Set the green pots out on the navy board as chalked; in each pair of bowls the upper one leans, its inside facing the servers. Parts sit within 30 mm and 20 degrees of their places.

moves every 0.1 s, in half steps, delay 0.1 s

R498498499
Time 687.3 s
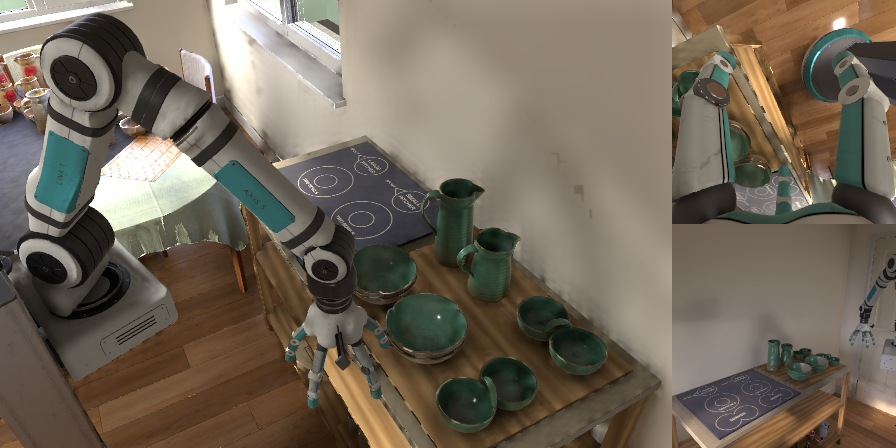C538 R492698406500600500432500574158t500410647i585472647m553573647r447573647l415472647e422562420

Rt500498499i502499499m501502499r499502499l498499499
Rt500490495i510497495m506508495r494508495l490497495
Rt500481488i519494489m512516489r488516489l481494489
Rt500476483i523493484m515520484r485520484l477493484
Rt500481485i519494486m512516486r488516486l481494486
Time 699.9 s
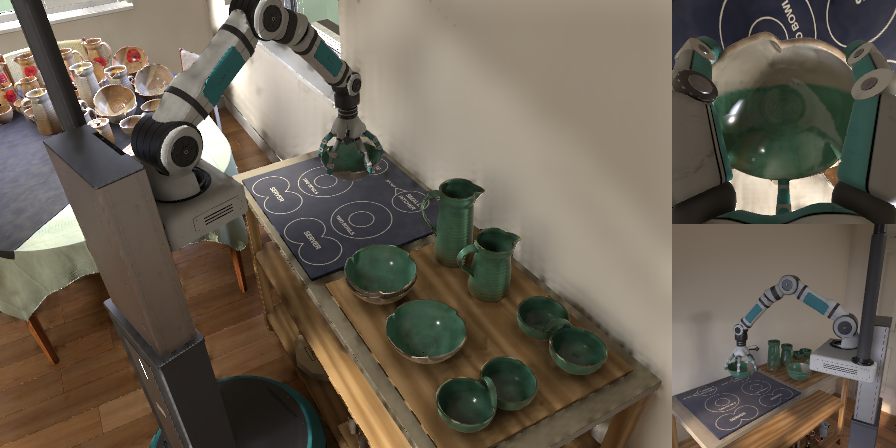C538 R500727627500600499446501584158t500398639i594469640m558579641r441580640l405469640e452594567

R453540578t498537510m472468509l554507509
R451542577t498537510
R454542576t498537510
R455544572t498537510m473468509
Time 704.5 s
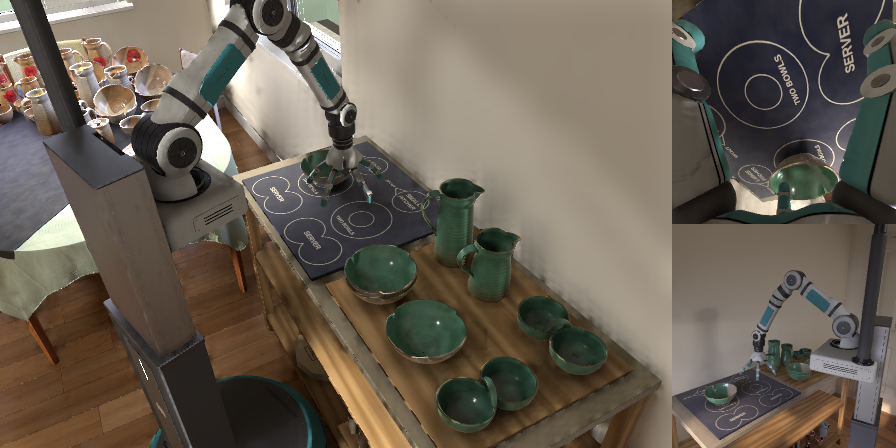C538 R496736600500600501439499579158t500387631i608465632m567592632r433592632l393465632e456588558

R526496395500496500500
R526496395
R526496395498496499500
R526498397498496499500
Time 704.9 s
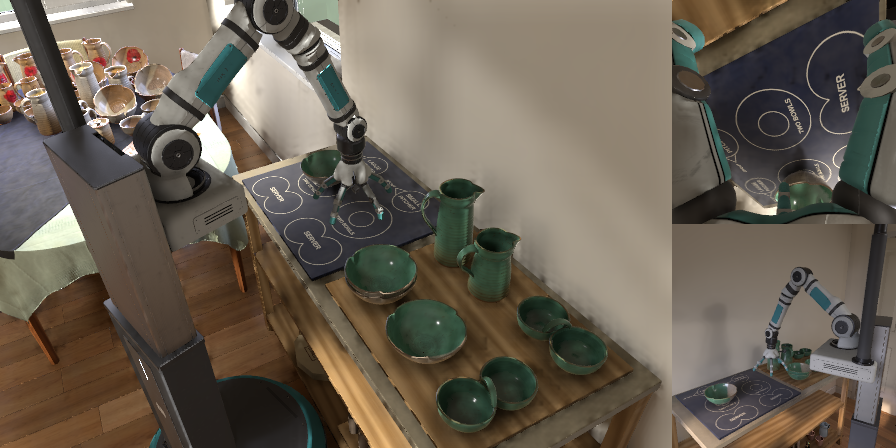C538 R503735575500600501436499577158t500387631i608465632m567592632r433592632l393465632e460583546

R526500397
R526502395500496500500
R526504395
R526504397498496499500
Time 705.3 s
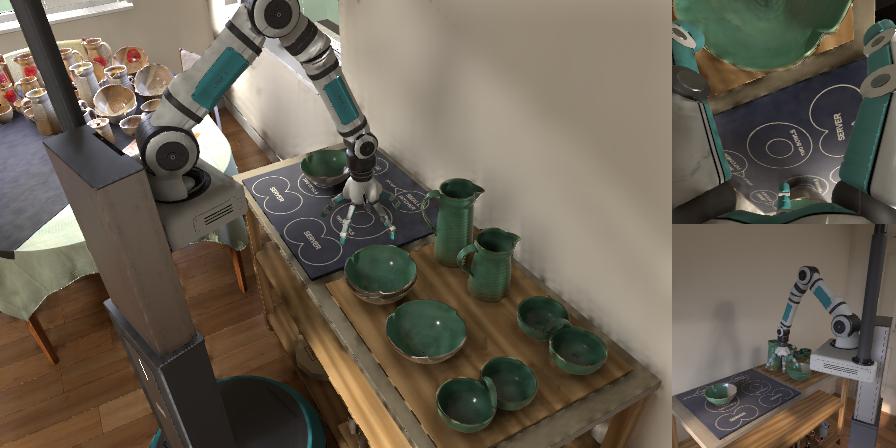C538 R509735552500600501434499575158t500387631i608465632m567592632r433592632l393465632e465582534

R525508399498496499500
R524510401
R521514412498498499500
R516516428498498499500
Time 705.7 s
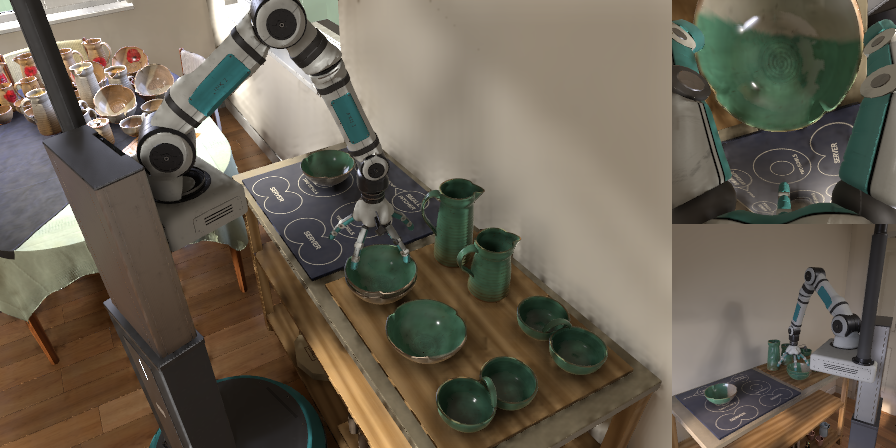C538 R515737530500600501432499574158t500387631i608465632m567592632r433592632l393465632e470583521

R512518449500498500500
R506520468500498500500
R503514484
hold
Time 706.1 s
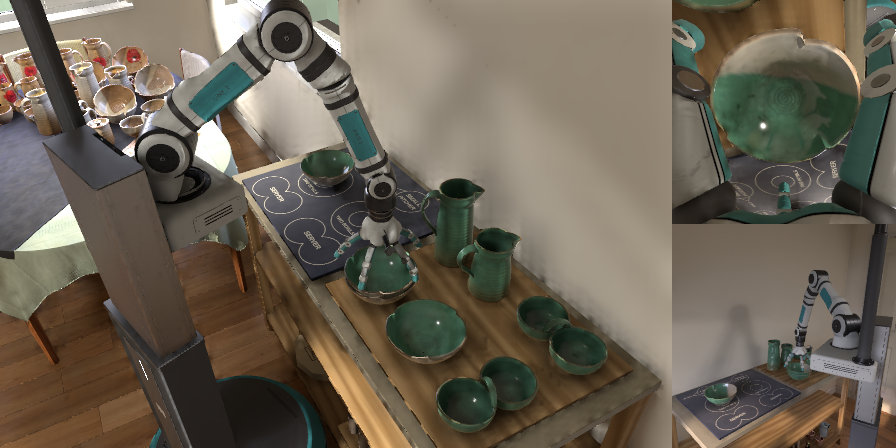C538 R518741519499600501431499572158t500387631i608465632m567592632r433592632l393465632e474587515

hold
hold
hold
hold
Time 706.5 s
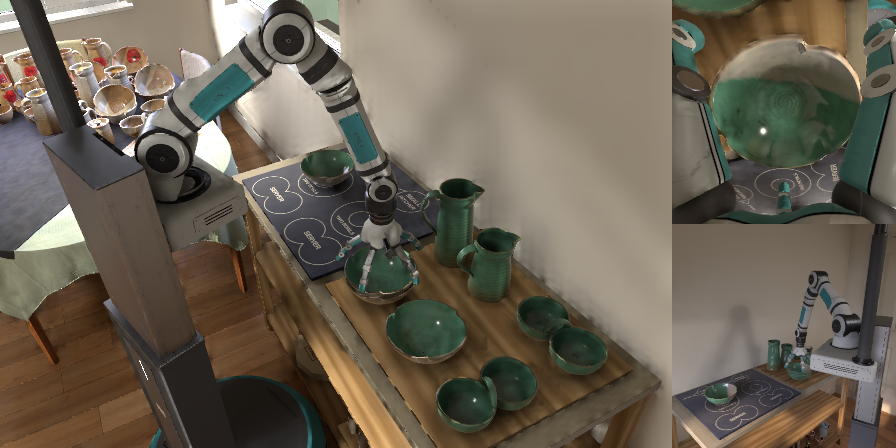C538 R518742518500600500431500572158t500387631i608465632m567592632r433592632l393465632e474587514

R497500501
hold
R496498501
hold
hold
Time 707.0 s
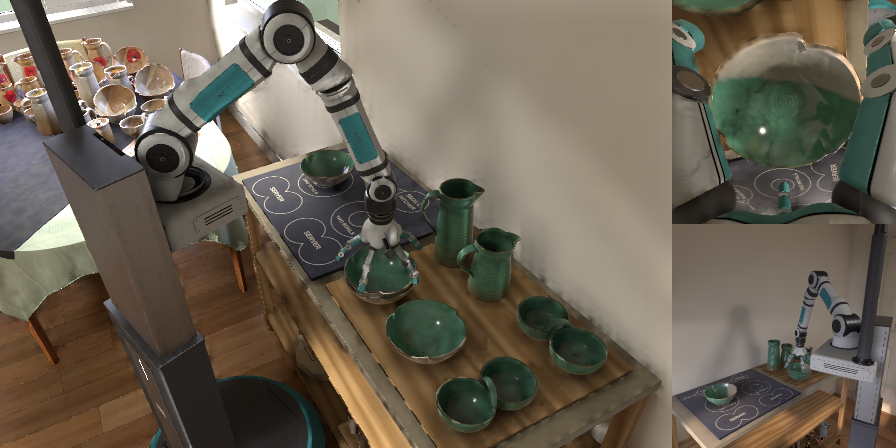C538 R518742518500600500431500572158t500387631i608465632m567592632r433592632l393465632e474587515

R496512501t500502502i498500501m499498501r501498501l503501502
R491524501t500504504i495501502m497496503r503496503l504502502
R492524500498500499500
R494518498t500506503i492502505m495493505r505493505l509503505
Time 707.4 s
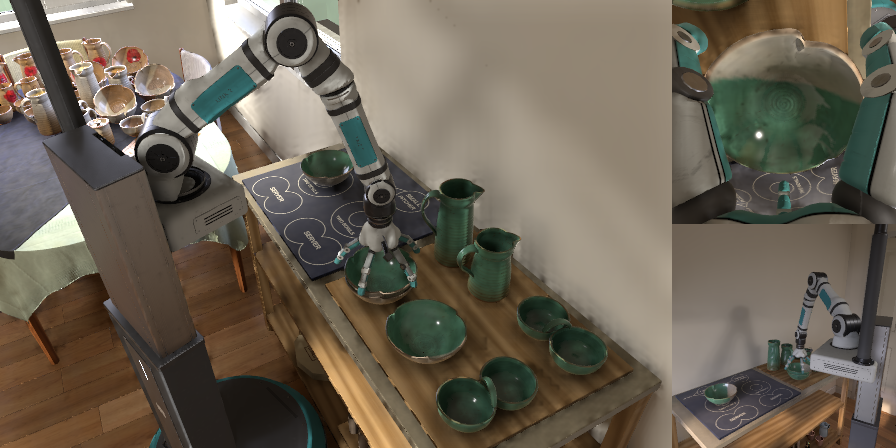C538 R517745518500600500431500572158t500390633i605466634m565590633r435590633l396466634e475589515

R498510499t500501500i499500500m500499500r500499500l501500500
R498502499m500500499r500500499
Rm501502498r499502498
Rt500499500
Ri499501501m499499501r501499501l500500501
